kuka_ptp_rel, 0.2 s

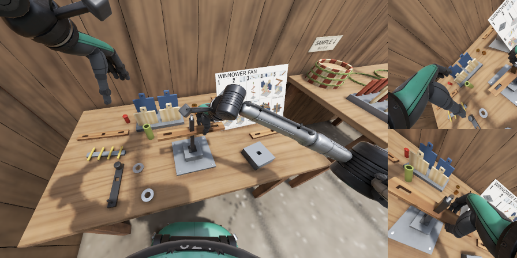R joints 61 37 -63 120 37 -84 58, 469 -28 185, -1 6 -100, 97 23 0, 30, tips 15 23 124, 24 68 126, 7 68 125, -10 43 56, -22 42 51. L joints 70 57 -33 127 65 -105 50, 448 215 373, -1 0 -100, -100 0 1, 96, tips 15 12 123, 21 -106 124, 4 -106 125, -12 -107 122, -28 -104 102. Torso joints 251. Base. Head 1 42. Camera 134 1 560, 66 1 -75, 2 -100 0

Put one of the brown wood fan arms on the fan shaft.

R: PTP_REL {A1 -4.08, A2 0.24, A3 -2.54, A4 -2.27, A5 -4.97, A6 4.88, A7 0.39}
R: GRIP(15.3)
